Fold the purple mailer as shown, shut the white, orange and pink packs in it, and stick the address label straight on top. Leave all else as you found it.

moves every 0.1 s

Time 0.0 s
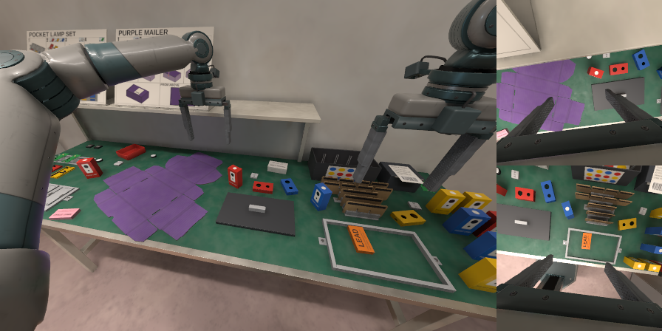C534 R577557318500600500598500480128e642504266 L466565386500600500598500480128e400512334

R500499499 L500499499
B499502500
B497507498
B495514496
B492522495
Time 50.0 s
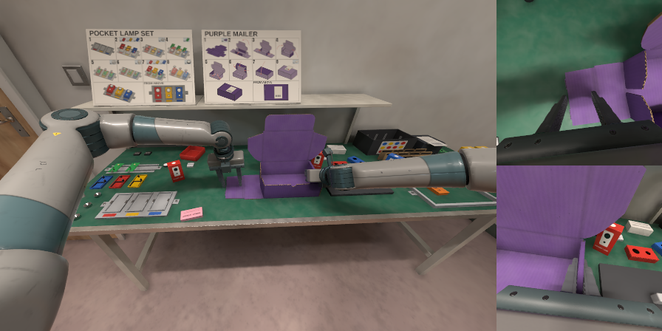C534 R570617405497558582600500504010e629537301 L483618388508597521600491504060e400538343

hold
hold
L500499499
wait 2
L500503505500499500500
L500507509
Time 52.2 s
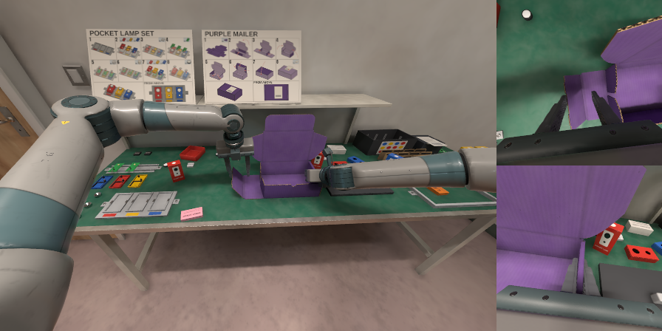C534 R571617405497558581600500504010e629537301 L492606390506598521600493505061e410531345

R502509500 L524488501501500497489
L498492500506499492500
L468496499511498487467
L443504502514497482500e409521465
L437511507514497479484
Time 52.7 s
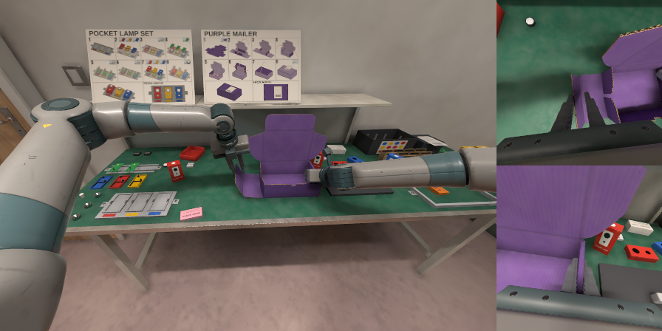C534 R570617405497558581600500504009e629537301 L488603391518593531598480505026e397534340

L444522515513497478500
L458531522512496478497
L484532526511496478500
L511527525510496480500
L537515516e513522512
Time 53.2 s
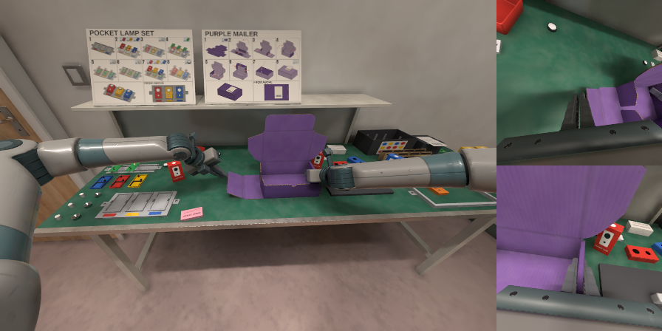C534 R571617405496558582600500504009e629537301 L474614400543577548586449504004e372551326

L551504506502499496500e534507527
L551485500500500501500e537490528
L541470499499500502516
L536462499
L540456500500501499540
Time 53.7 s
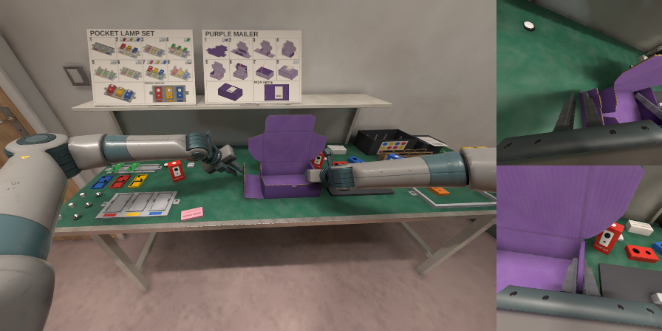C534 R571617405497558581600500504010e629537301 L491609401545575549584446504019e383549335

L547468501500500499533
L555485502500500498516e544491523
L557502502500500497500
L552510503501500495489
L537511501500500495500
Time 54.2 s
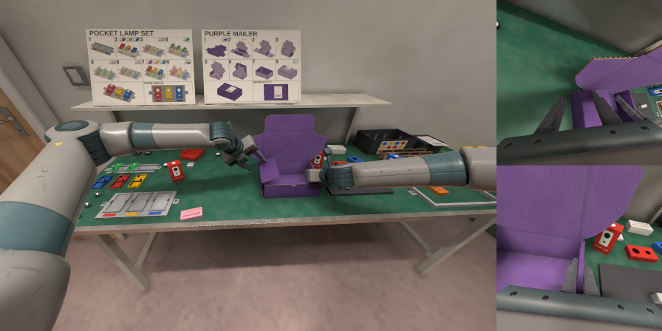C534 R571617405497558581600500504010e629537301 L512602402548573550582443504054e399546344

L522509500500501497491
L510508500500501505500
L505509499500500513500
L505509500501499520500e539479511
L505509501503498523500e545476511
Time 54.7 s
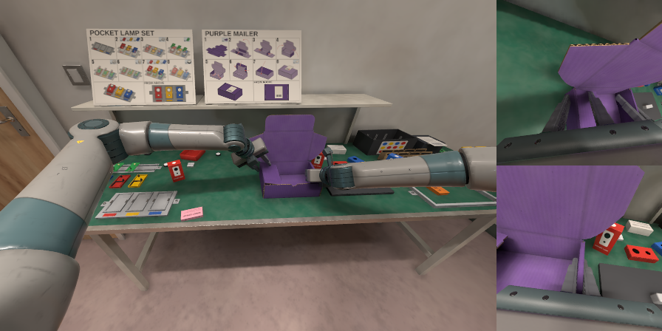C534 R571617405497558581600500504010e629537301 L518605402540576550587451504045e409545347

L504508503505498523500e547479510
L502508503507497521500e545484508
L499509503509497520500e541488506
L498510504512497518493
L496510504515497516500
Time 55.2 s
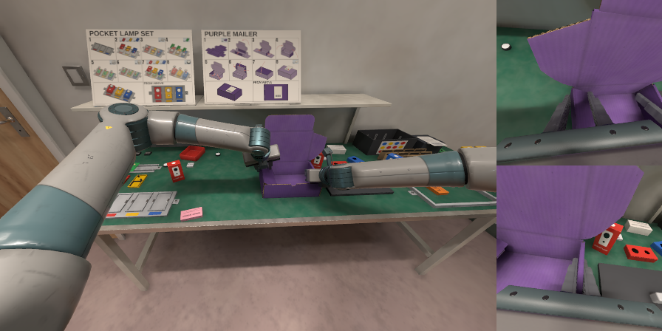C534 R571617406498558581600500503010e628537301 L518608403513578561598480505039e427537350

L496510503517497513493
L494510503519497511494
L494510503520498509490
L492510503520499509492e521512503
L491508502517499508485e519510502
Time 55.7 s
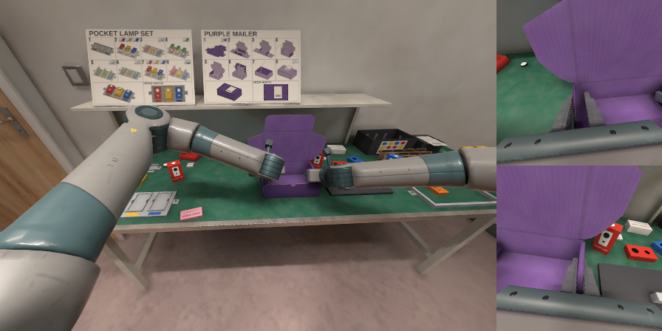C534 R571617405497558581600500503010e628537301 L516611404499560580600495504025e438539351

L493508502
L495506501502500501500
hold
hold
hold
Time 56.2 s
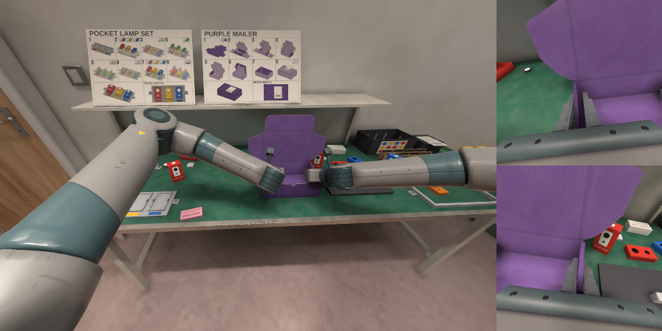C534 R571617406497558581600500503010e628537301 L515612405498553585600497504018e440541352

hold
L497503501
hold
hold
hold
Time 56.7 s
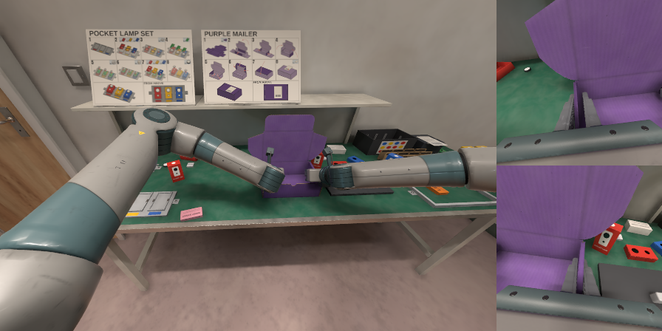C534 R571617406497558581600500503009e628537301 L515613405498553585600497504018e440541352

L496505501499499502493
L494508501499499503491
L495512501
L497516502501499501494
L498520502501499501500
